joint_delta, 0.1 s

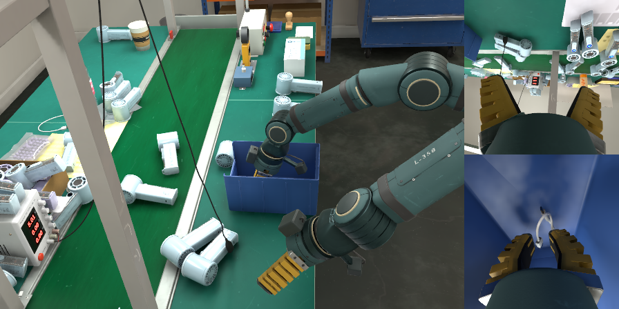R joints 6 70 -20 51 6 36 -15, 769 -318 790, 34 0 -94, 2 100 0, 26. L joints -39 46 -45 101 -85 -15 85, 691 99 991, 68 -18 -71, 26 97 0, 85. Torso joints 71. Camera 639 628 1629, 16 -78 -61, -99 -14 -8

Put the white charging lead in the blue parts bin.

R497489500515500488499498 L500500500500501500499499
